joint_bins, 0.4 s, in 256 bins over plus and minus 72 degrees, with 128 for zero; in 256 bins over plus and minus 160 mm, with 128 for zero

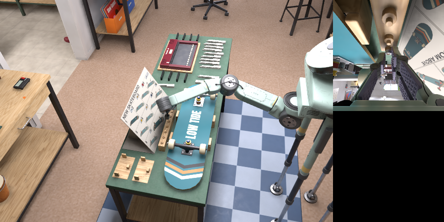R joints 17 107 -109 56 -103 109 -60, 882 -65 80, 0 -71 -71, 100 0 0, 12. Torso joints 600. Base. Camera 537 1146 1346, 21 -66 -72, -97 -24 -7

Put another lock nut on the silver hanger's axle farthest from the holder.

135 134 133 139 131 128 131 1 128 128 128 128
